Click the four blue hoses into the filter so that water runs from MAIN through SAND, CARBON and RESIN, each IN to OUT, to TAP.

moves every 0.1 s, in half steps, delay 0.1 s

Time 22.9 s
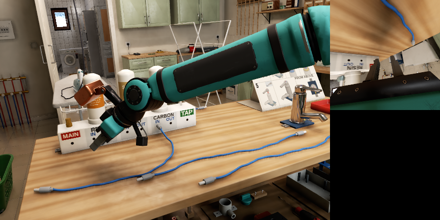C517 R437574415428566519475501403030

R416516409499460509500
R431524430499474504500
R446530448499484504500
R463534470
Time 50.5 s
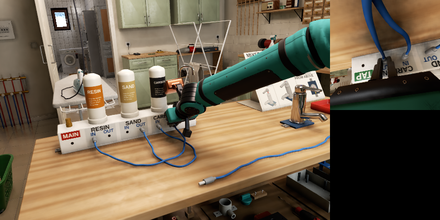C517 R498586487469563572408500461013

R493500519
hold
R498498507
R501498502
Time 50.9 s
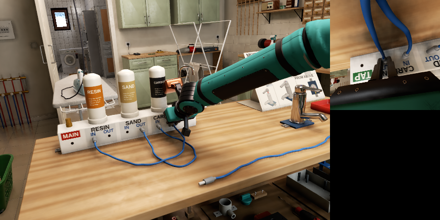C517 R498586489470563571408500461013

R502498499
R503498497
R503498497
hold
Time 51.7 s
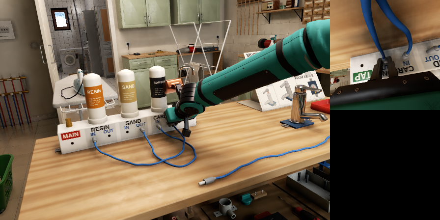C517 R498586489469562572408500461025

hold
R503488495
R504474492
R510446486497506499500
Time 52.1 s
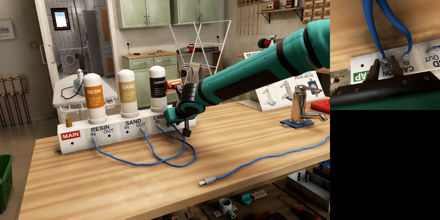C517 R498585488469562572408500461030

R523416480493514498500
R540400481486528496500
R558404485479542494500
R573424493473554494500
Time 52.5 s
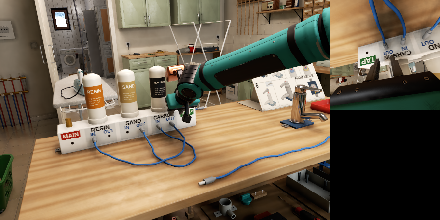C517 R504569485481568571403499474030

R586444500469560495500
R596458505468560498500
R602470511468560500500
R603480513470560503500
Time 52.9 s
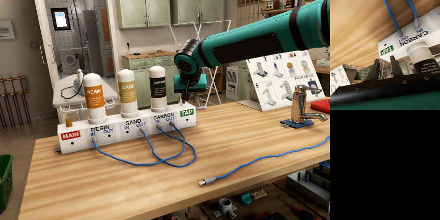C517 R518562486503579561400499506030

R604488517468560506500
R605494519470560510500
R605498521470560512500
R602500528473562513500
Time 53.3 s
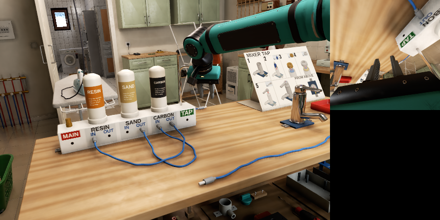C517 R538560489518591538411499545030

R598500538473562515500
R586500552474560519500
R572502567477560520500
R548500585480558523500
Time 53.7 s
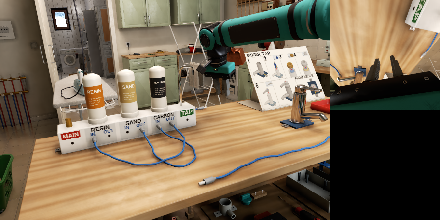C517 R552560496518597518430499572030

R520502603482558523500
R489500615488548521500
R458500625492532513500
R435500630
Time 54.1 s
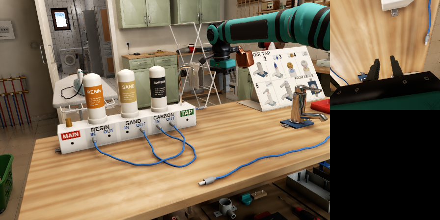C517 R552560518507600503460500591030

R423506632
R419516627
R423528621
R433544612
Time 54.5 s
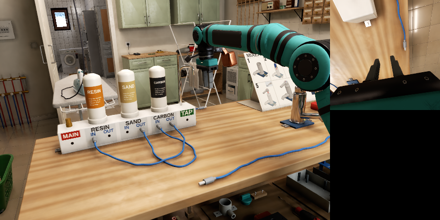C517 R540562538507600502461501592030

R449566596
R466580572
R486582542
R498570520
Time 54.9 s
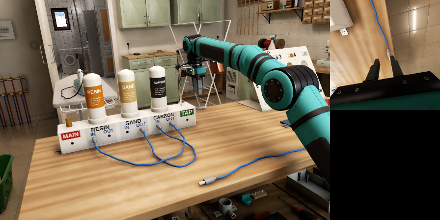C517 R531576555507600502461501592030

R504554507
R505534503
R504518501
hold
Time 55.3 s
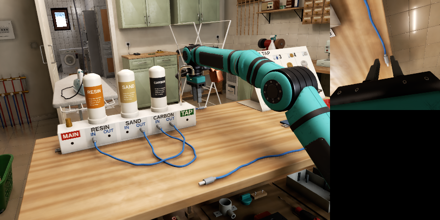C517 R531584556506600502461500592030

hold
hold
R511508501
R520518504
R523530507503500495500
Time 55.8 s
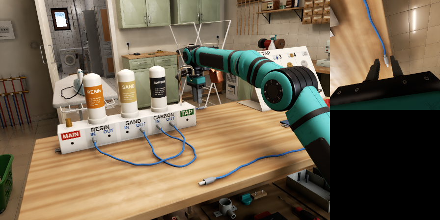C517 R532585557506600502461500592030

R521532506505500490500
R511532503508500485500
R508526499506500487500
R504518499
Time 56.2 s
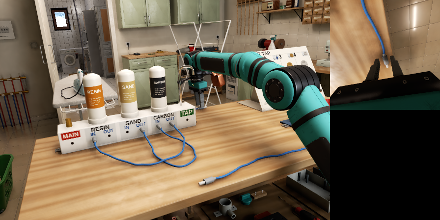C517 R535592558513599505461500592030

R504512499501500496500
R502506499
hold
hold
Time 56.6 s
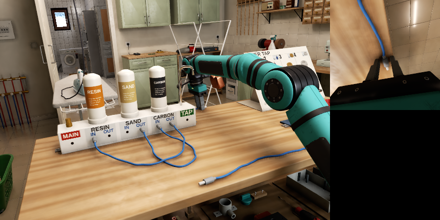C517 R535594558515599506461501592030

R501496497501500502470
hold
hold
hold
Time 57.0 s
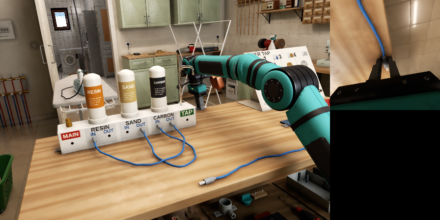C517 R535594558515599506461500592014

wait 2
R502482499
R504462499
R509428495
R518398490
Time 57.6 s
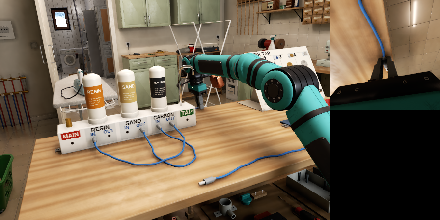C517 R535591558515599506461500592013

R541374483501500497500
R567364472
R593368457502500493500
R608378442504500492500
